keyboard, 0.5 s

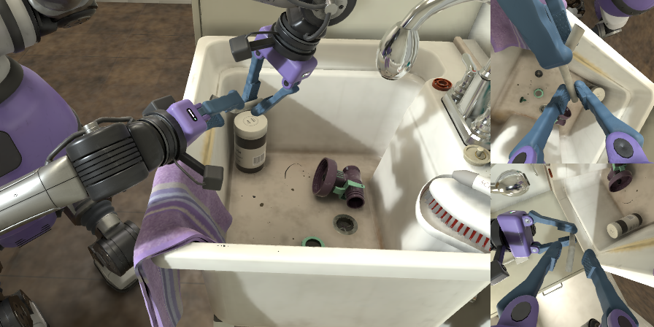R -31 360 465, 56 27 78, -60 78 16, 36. L 19 380 513, -38 92 13, -63 -36 69, 9. Camera 780, 0 71 70, 100 -1 0

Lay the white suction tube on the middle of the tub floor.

R> a79 f12 s37 L> d49 f76 w14 i6 e7 l9 x9
